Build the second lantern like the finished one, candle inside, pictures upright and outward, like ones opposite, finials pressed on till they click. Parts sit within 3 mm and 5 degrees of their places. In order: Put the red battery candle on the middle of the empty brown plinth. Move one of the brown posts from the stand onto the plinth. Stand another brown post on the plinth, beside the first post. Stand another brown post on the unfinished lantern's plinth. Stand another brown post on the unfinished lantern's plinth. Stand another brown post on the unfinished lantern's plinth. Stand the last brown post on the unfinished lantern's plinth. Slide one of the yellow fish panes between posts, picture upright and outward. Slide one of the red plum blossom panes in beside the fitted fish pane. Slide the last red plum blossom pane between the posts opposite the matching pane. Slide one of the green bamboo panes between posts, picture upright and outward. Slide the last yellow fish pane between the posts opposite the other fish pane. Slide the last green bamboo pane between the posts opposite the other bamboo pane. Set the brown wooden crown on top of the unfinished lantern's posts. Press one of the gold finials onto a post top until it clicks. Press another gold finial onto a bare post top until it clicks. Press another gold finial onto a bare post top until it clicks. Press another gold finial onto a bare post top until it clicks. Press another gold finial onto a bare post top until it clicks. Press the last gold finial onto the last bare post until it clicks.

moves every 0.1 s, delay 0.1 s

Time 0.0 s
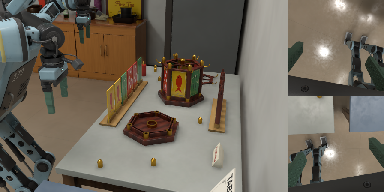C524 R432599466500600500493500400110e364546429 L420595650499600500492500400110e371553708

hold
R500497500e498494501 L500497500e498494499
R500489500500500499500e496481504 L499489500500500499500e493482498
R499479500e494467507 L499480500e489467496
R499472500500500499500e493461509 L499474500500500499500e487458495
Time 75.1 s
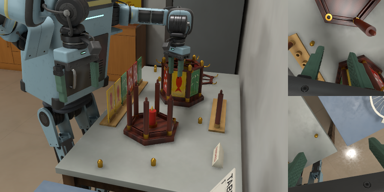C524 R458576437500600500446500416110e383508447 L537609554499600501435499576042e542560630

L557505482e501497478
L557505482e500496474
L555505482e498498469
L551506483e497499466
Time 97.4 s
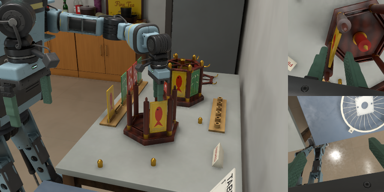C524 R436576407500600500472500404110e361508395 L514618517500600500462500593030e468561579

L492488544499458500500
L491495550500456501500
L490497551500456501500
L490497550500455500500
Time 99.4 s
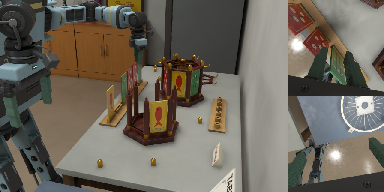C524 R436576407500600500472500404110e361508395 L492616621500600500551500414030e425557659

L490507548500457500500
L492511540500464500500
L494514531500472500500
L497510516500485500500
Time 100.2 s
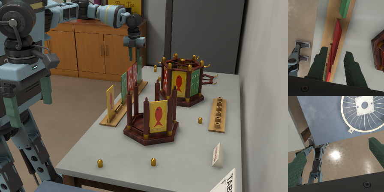C524 R436576407500600500472500404110e361508395 L486622645500600500596500473030e413554664

L501518501
L501533502
L500536502
L500528501
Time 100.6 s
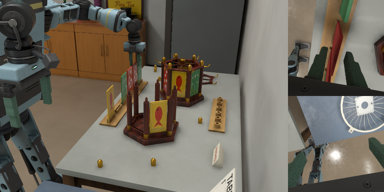C524 R436576407500600500472500404110e361508395 L486631646500600500596500473030e414555664

L500516500
hold
hold
hold
L500499500500500500470
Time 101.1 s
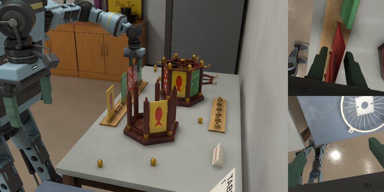C524 R436576407500600500472500404110e361508395 L486637646500600500596500473030e416556663

hold
L500500500
hold
hold
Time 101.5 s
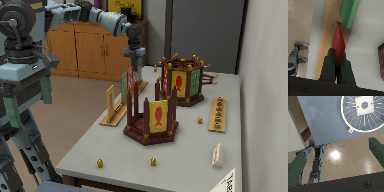C524 R436576407500600500472500404110e361508395 L486637646500600500596500473005e416556663

hold
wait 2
L500478500
L500455500500501500500
L500443500500508500500
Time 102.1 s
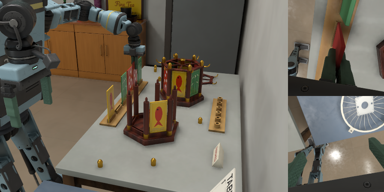C524 R436576407500600500472500404110e361508395 L486630646500600500596500473004e415556664

L499443499500516500500
L499440498500520500500
L499440495500522501500
L500447489500520501500
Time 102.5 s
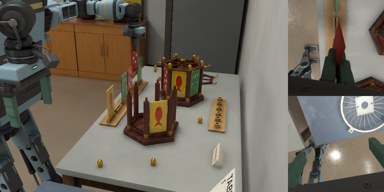C524 R436576407500600500472500404110e361508395 L486605645501600500587499450004e412552665

L500458481500518500500
L501473464501519500500
L501485449501521500500
L502491440500522500500e528501487
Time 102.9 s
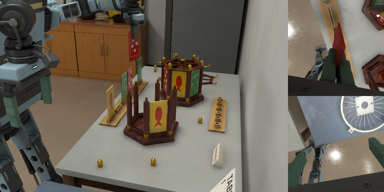C524 R436576407500600500472500404110e361508395 L487588630500600501565500424004e420553662

L502492437500522500500e530498484
L502492436500523500500
L501493436500523501500
L501493437500523501500
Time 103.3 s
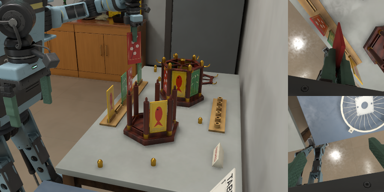C524 R436576407500600500472500404110e361508395 L488585603500600501536501407004e435552653

L502492436499523500500
L502492436499522500500e535494464
L501493437500522500500e532486462
L501494437500523499500e529480459
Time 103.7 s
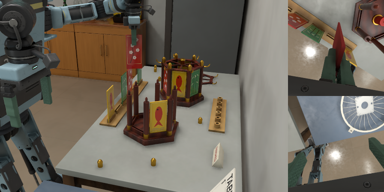C524 R436576407500600500472500404110e361508396 L489582575500600500502500400004e450549637

L501495436500523500500e528484455
L501495436500523500500e525483452
L501497436500523500500e521485450
L502496437499522499500e518489447
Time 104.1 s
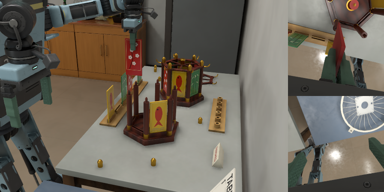C524 R436576407500600500472500404110e361509395 L489580551500600501472501404004e460544622

L501498438499522500500e515494445
L501503444500521500500e511498449
L501508453500518500500e506501457
L501524470500517500500
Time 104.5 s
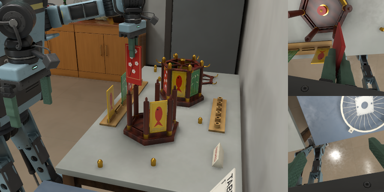C524 R436576407500600500472500404110e361509395 L490580525500600501443500418004e466540598

L501540486499515499500
L501555496499509500500
L501561499
L501564500
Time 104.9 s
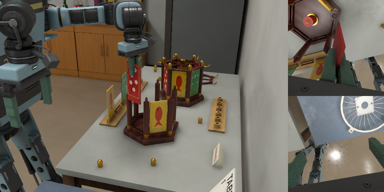C524 R436576407500600500472500404110e361508395 L491599519500600500429500429004e468548592

L501561500
L500550500
L500537500
L500520500
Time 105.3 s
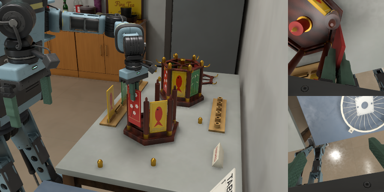C524 R436576407500600500472500404110e361509395 L491623519500600500429500429004e468562592

L500507500
hold
hold
L500500501
L504502504499500501500
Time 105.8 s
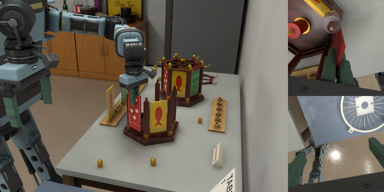C524 R436576407500600500472500404110e361508395 L491627519500600500429500429004e467565592

L508504506498500502500
L506506505498499502500
L502507502
L501505501
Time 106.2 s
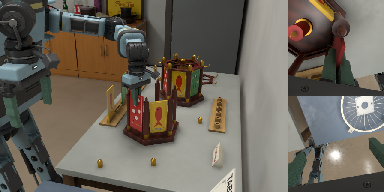C524 R436576407500600500472500404110e361508395 L493628521498600498430497429004e467566593

L502505502
L503504504
L504503505
L505503505
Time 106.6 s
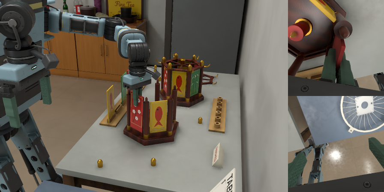C524 R436576407500600500472500404110e361508395 L493628521497600497430496429004e467566594

L504503504
L504502504
L503502503
L502502502
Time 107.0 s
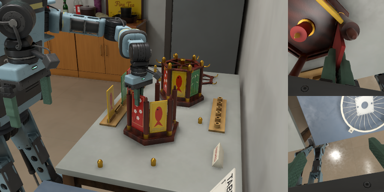C524 R436576407500600500472500404110e361509395 L494629523497600497430495429004e467567595

L501505500502500498500
L499508498503500498500
L498509497
L498510498502500498500
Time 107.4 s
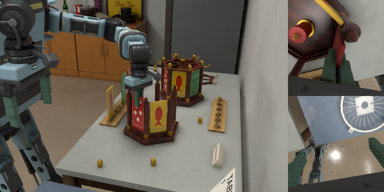C524 R436576407500600500472500404110e361508395 L494632522498600499430497429004e467568593

L498510498
L499509499
L500509500500498500500
L500507500500497500500
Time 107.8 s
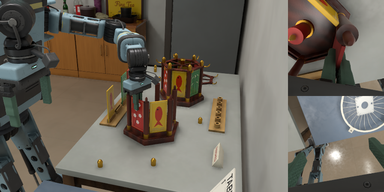C524 R435576407500600500472500404110e361508395 L494633522499600500430500429004e466569592

L500505500500497500500
hold
hold
hold
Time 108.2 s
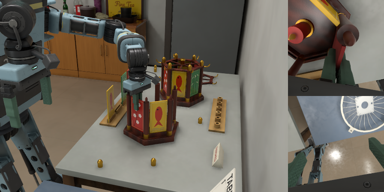C524 R436576407500600500472500404110e361509395 L494633521500600500432500427004e467569593

hold
L501500500500500500500
hold
hold
hold
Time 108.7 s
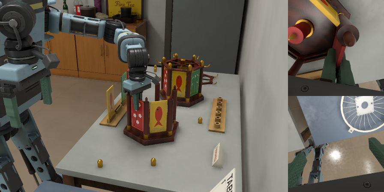C524 R436576407500600500472500404110e361509395 L494633521499600500431499427004e467569593

L500501500500500500526
hold
hold
hold
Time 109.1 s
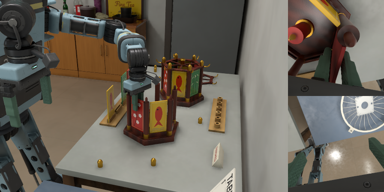C524 R436576407500600500472500404110e361508395 L494634522499600500431499427030e467569592

hold
hold
L500473500500498500500
L499448501
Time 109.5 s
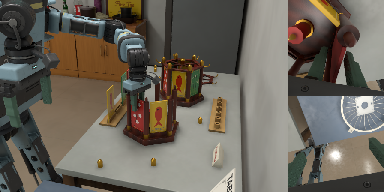C524 R436576407500600500472500404110e361508395 L494634521499600500431499427030e467569592

L498446507500504500500
L496461517500510500500
L496477532500513500500e497486531
L496490547501515501500
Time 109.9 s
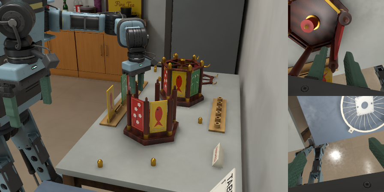C524 R436576407500600500472500404110e361508395 L493613525500600500427500431030e467560597

L494497557501517501500
L493499561500518500500
L492501562500518500500
L492502562501518500500e473497552
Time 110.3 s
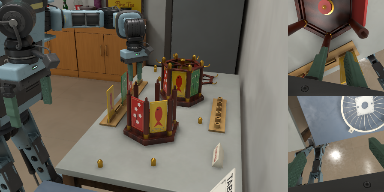C524 R436576407500600500472500404110e361509395 L490610548500600500413500451030e461558619

L493504561501518500500e469496549
L493507562500519500500e465498547
L493509562500519501500
L492511562501518501500
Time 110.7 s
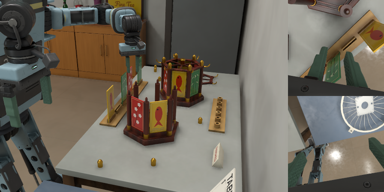C524 R436576407500600500472500404110e361508395 L487612574500600500403500477030e447557641

L493509561501518500500
L493510561500519500500
L493511560500519500500
L493511558500518500500
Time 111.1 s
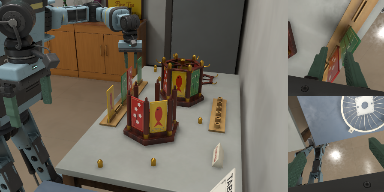C524 R436576407500600500472500404110e361509395 L483616601500600500400500504030e430557656

L495511548500514500500
L496511534501510500500
L498507518501506500500
hold
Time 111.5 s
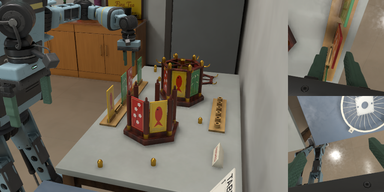C524 R436576407500600500472500404110e361509395 L480621622500600500403500526030e416555663

hold
hold
hold
L499518499
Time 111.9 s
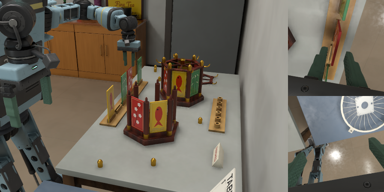C524 R436576407500600500472500404110e361509395 L480621624500600500404500527030e415555663

L499535499
L500538500
L501529500
L500516500
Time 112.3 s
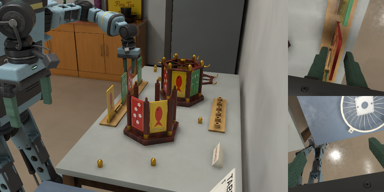C524 R436576407500600500472500404110e361509395 L480633623500600500404500527030e417556663

hold
hold
L500500500
L500500500500500500470
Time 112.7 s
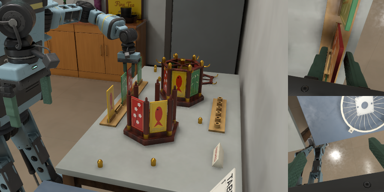C524 R436576407500600500472500404110e361508395 L480637623500600500404500527030e418557662

hold
hold
hold
hold
